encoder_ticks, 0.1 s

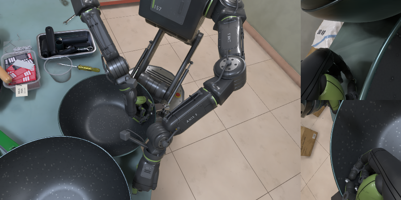R joints 101 5 -125 81 128 -20 82, 475 161 80, -43 77 -48, 77 3 -63, 0, tips 18 35 106, 19 56 108, 6 44 68, -10 41 60, -21 40 55. L joints 89 23 -121 52 74 -41 63, 698 243 3, 0 -2 -100, -96 -27 0, 0, tips 18 -35 106, 19 -55 108, 7 -44 66, -10 -42 59, -22 -41 54. Torso joints 274. Camera 849 244 750, -53 -15 -83, -48 86 16
3194,2103,623,2972,3509,1816,2984,0,18,35,106,19,56,108,6,44,68,-10,41,60,-21,40,55,3061,2310,671,2638,2894,1586,2763,0,18,-35,106,19,-55,108,7,-44,66,-10,-42,59,-22,-41,54,274

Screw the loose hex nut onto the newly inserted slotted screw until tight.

3194,2103,623,2972,3509,1816,2984,1,18,38,105,19,54,107,6,44,68,-10,41,60,-21,40,55,3056,2305,671,2630,2894,1584,2761,0,18,-38,105,19,-53,106,7,-45,66,-11,-41,59,-21,-41,54,274
